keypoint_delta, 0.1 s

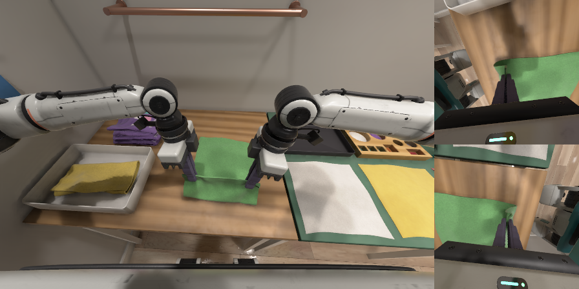R 99 412 195, -15 98 -10, -12 -12 -99, 6. L -77 413 218, 12 98 -13, 11 12 99, 3. Base. Head 0 50. Camera 1279, 0 77 64, 100 0 0

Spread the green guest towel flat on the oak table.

R503509524498499478499497489 L504508527498499479499498488 B500500500
